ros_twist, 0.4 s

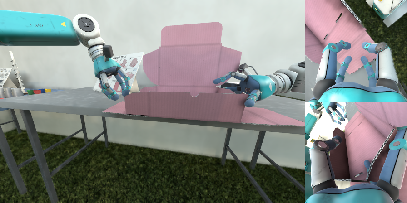R 523 -138 54, -1 96 -29, 2 -29 -96, 72, tips 0 -48 123, 99 0 106, 0 38 123, -101 0 104. L 489 187 56, -1 -43 -90, -100 2 1, 36, tips 0 26 123, 24 0 123, 0 -24 123, -25 0 123. Base. Head 10 14. Camera 171 17 118, 95 17 -25, 18 -98 0

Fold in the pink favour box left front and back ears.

right_twist: {linear: {x: 0.000, y: 0.000, z: 0.000}, angular: {x: 0.00, y: 0.00, z: 0.00}}
right_gripper: {position: 0.089}
right_thumb: {thumb_x: 0.000, thumb_y: 0.000, thumb_z: 0.000}
right_index: {index_x: 0.000, index_y: 0.000, index_z: 0.000}
right_middle: {middle_x: 0.000, middle_y: 0.000, middle_z: 0.000}
right_ring: {ring_x: 0.000, ring_y: 0.000, ring_z: 0.000}
left_twist: {linear: {x: -0.008, y: -0.123, z: -0.021}, angular: {x: -0.02, y: -0.01, z: 0.02}}
left_gripper: {position: 0.099}
left_thumb: {thumb_x: 0.000, thumb_y: 0.053, thumb_z: 0.001}
left_index: {index_x: 0.053, index_y: 0.000, index_z: 0.001}
left_middle: {middle_x: 0.000, middle_y: -0.053, middle_z: 0.001}
left_ring: {ring_x: -0.054, ring_y: 0.000, ring_z: 0.001}
cmd_vel: {linear: {x: 0.000, y: 0.000}, angular: {z: 0.000}}
head: {pan: 0.00, tilt: 0.00}
